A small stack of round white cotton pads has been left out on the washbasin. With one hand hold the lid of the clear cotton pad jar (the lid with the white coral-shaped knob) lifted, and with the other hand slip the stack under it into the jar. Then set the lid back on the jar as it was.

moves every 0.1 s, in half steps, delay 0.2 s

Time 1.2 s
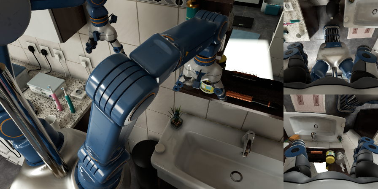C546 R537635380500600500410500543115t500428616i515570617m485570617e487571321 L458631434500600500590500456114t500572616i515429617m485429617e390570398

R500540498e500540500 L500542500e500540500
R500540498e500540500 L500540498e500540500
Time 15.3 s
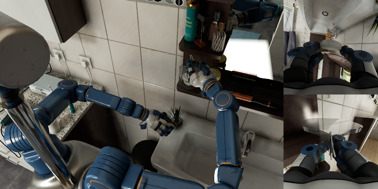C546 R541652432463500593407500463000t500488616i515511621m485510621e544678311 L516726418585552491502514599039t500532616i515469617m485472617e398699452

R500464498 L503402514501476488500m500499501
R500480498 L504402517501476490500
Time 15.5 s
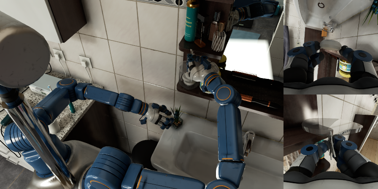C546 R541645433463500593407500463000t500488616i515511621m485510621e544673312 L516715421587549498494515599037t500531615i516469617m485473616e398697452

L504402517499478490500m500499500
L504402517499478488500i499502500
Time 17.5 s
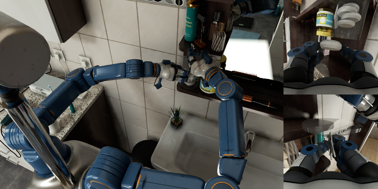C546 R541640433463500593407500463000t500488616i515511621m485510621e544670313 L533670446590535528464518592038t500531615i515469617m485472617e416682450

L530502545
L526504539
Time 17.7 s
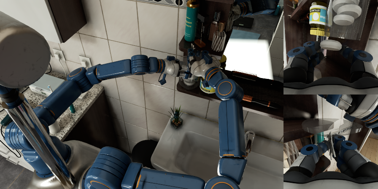C546 R541640433463500593407500463000t500488616i515511621m485510621e544670313 L538670452590535528464519592038t500531616i515469617m485472617e418680449

L519510528t500499500i499502500
L509516513m500499500
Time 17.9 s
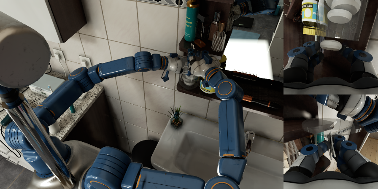C546 R541640433463500593407500463000t500488616i515511621m485510621e544670313 L541670456590535528464519592038t500531616i515469617m485472617e420679449

L500516502i500501500
L498508500t500499500i500501500m500501500
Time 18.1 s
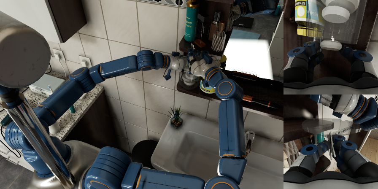C546 R541640433463500593407500463000t500488616i515511621m485510621e544670313 L543672460590534528464519592038t500531616i515469617m485472617e422679448

Lt500501500i500499500m500499500
Lt500502500i500498500m500498500
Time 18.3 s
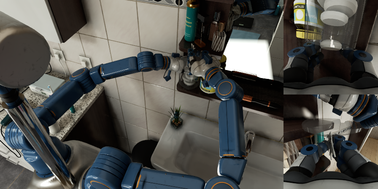C546 R541640433463500593407500463000t500488616i515511621m485510621e544670313 L543673460590534528464518592039t500532616i515469617m485472617e421680448

Lt500503500i500497500m500497500
Lt500503500i500497500m500496500
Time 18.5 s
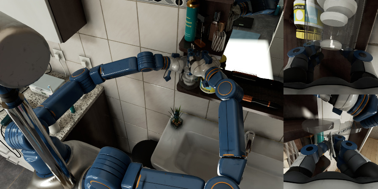C546 R541640433463500593407500463000t500488616i515511621m485510621e544670313 L543674460590534528464518592039t500532616i515468618m485472617e421680448

Lt500508500i500492500m500490500
Lt500509500i500492500m500489501
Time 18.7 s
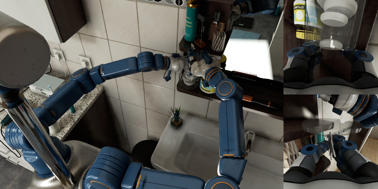C546 R541640433463500593407500463000t500488616i515511621m485510621e544670313 L543674460590534528464518592042t500534616i515467618m485470617e421680448

hold
Lm500494500
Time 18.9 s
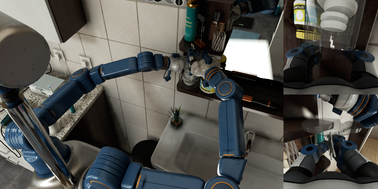C546 R541640433463500593407500463000t500488616i515511621m485510621e544670313 L543674460590534528464518592049t500537616i515464618m485466617e421680448

Lt500504500
hold
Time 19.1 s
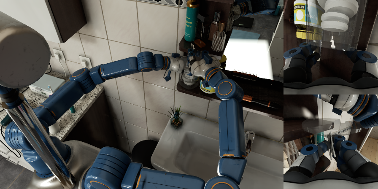C546 R541640433463500593407500463000t500488616i515511621m485510621e544670313 L543673460590534528464518592058t500541616i515460618m485461618e421680448

hold
hold
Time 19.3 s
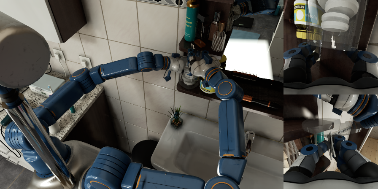C546 R541640433463500593407500463000t500488616i515511621m485510621e544670313 L543673460590534528464518592060t500542616i515459618m485459617e421680448

L484494494t500502500
L465486488e475506511
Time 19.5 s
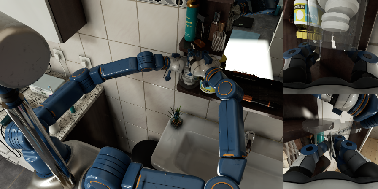C546 R541640433463500593407500463000t500488616i515511621m485510621e544670313 L543673460590534528464518592061t500543616i515459618m485459617e421680448

L446486482t500501500e460514516
L430494477t500499500
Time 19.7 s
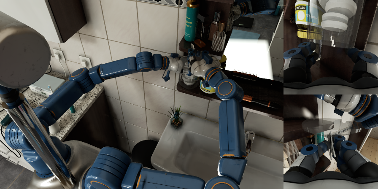C546 R541640433463500593407500463000t500488616i515511621m485510621e544670313 L541673459590534528464518592063t500544616i515459618m485458617e420680448

L418498471
R500502500 L413498469
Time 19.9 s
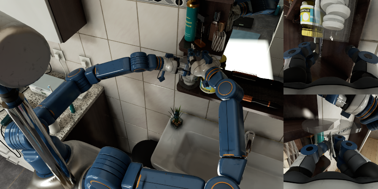C546 R541640433463500593407500463000t500488616i515511621m485510621e544670313 L534671457590534528464518592063t500544616i515459618m485458617e416682450

R500518500 L411498469
R498538500 L413498469
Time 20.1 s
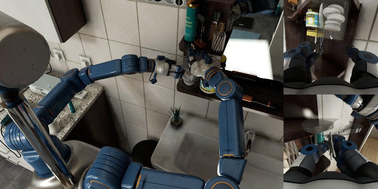C546 R541640433463500593407500463000t500488616i515511621m485510621e544670313 L525671454590534528464518592062t500544616i515459618m485458617e409684452

R498556498 L417498471
R500568498 L424500472
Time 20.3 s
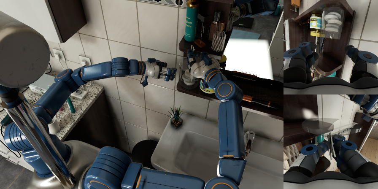C546 R541643433463500593407500463000t500488616i515511621m485510621e544671313 L515671450590534528464518592062t500543616i515459618m485458617e401685454

R503572506 L442500478
R504564519 L459500486
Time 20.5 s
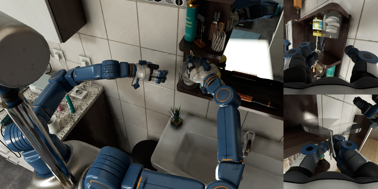C546 R541650433463500593407500463000t500488616i515511621m485510621e544676312 L506671447590534528464518592062t500543616i515459618m485458617e393687455

R508544537 L481500494
R513522554e511504547
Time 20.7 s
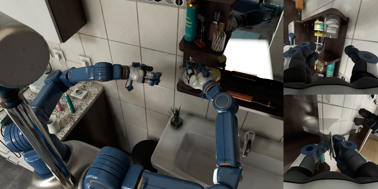C546 R541658434463500593407500463000t500488616i515511621m485510621e543681312 L500671445590534528464518592062t500543616i515459618m485458617e388687455

R512510562e512494556 L500498498
R512504560e510494557
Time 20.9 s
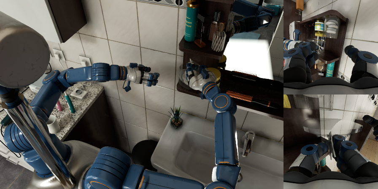C546 R542662439463500593407500463000t500488616i515511621m485510621e544685315 L498671444590534528464518592062t500543616i515459618m485458617e386688455

R510502555e508494557
R511502549
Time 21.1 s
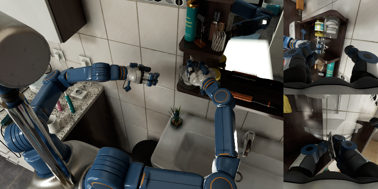C546 R544663446462500593407500462000t500488616i515511621m485510621e545684322 L498671444590534528464519592062t500543616i515459618m485458617e386688456

R508504535 L500500500
R504510521
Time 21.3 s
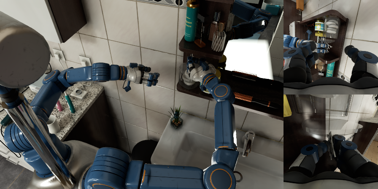C546 R545664452462500593407500462000t500488616i515511621m485510621e546684328 L498671444590534528464518592062t500543616i515459618m485458617e386687456

R501512508
R502512502
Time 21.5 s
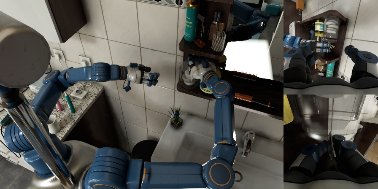C546 R546664456462500593407500462000t500488616i515510621m485510621e546684333 L498671445590534528464518592062t500543616i515459618m485458617e386687456

hold
hold
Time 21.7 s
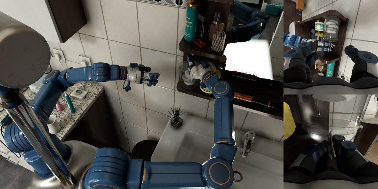C546 R546666456463500593407500463000t500488616i515510621m485510621e546685334 L498671444590534528464518592062t500543616i515459618m485458617e386688456

Rt500509495i500491496m500491496
Rt500503499i500497499m500497499
Rt500499500i500501499m500500499
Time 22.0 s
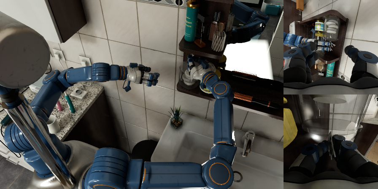C546 R546666456463500593407500463000t500488616i515511621m485510621e546686334 L498671444590534528464518592062t500543616i515459618m485458617e386688456

Ri500502497m500503498
Rt500499499m500503497
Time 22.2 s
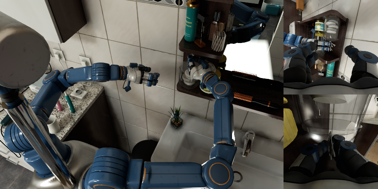C546 R546666456463500593407500463002t500487616i515511621m485511621e546686334 L498671444590534528464518592062t500543616i515459618m485458617e386688456

Rt500498499i500501496m500504497
Rt500494499i500508497m500508498
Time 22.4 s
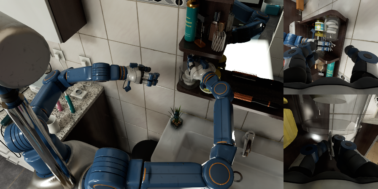C546 R546666456463500593407500463003t500486616i515511621m484511621e546686334 L498671444590534528464518592062t500543616i515459618m485458617e386688456

R500500498t500488499i500515498m500513498
Rt500489500i500514499m500510499
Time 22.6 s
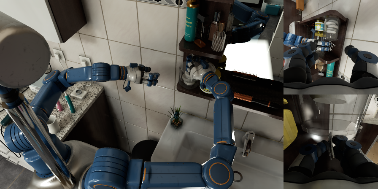C546 R546666457463500593407500463005t500485616i515512618m484513618e546686334 L498671444590534528464518592062t500543616i515459618m485458617e386688456

Rt500493501i500508501
Rt500498501i500503501
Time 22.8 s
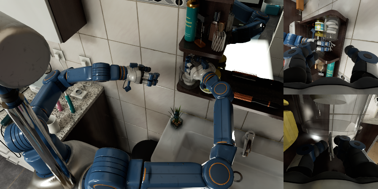C546 R546667456463500593407500463017t500479615i515519617m484519617e546686334 L498671444590534528464518592062t500543616i515459618m485458617e386688456

hold
R500498496
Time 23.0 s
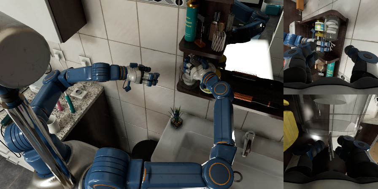C546 R546667456463500593407500463027t500475616i515524617m484523617e546686334 L498671444590534528464518592062t500543616i515459618m485458617e386688456

R506496479
R512496459
R514494447
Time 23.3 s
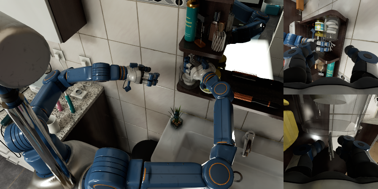C546 R546666456463500593407500463026t500475616i515524617m484523617e546686334 L498671444590534528464518592062t500543616i515459618m485458617e386688456

R514494441t500497500i500502500m500503501
R513492429t500492500i500508500m500508501
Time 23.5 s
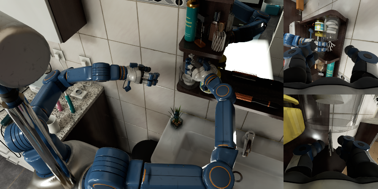C546 R548666452463500593407500463026t500475616i515524617m484524617e546686330 L498671445590534528464518592062t500543616i515459618m485458617e386688456

R510494419t500486500i500513500m500513501
R509492410t500485500i500515500m500515500
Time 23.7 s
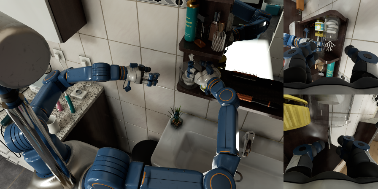C546 R550665445463500593407500463027t500475616i515524617m484524617e545686325 L498671444590534528464518592062t500543616i515459618m485458617e386688456

R509492410e480490426
R505494428e482484440
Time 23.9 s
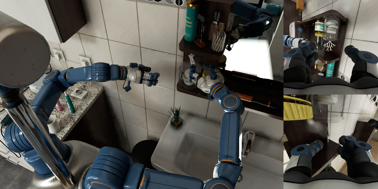C546 R551665436463500593407500463038t500469616i515529617m484529618e544687317 L498671445590534528464518592062t500543616i515459618m485458617e386688456

R503496450e486494460
R503498474e492502481
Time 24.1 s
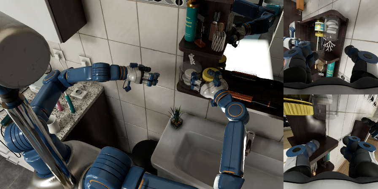C546 R552664426463500593407500463054t500461617i515537618m484537618e542686308 L498671444590534528464518592062t500543616i515459618m485458617e386687456

Re498500496
hold
